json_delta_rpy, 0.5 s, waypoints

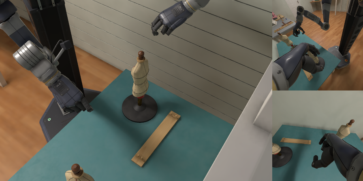R 491 -57 272, -4 42 -91, 100 9 0, 30, tips 16 16 107, 16 78 108, 6 44 74, -10 40 66, -22 40 59. L 383 315 369, -38 0 -93, 0 100 0, 44, tips 15 -18 125, 24 -76 125, 6 -76 126, -10 -40 66, -22 -39 59. Base. Camera 1048 -194 989, -55 33 -77, 51 86 1

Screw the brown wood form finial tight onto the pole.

{"done": true}
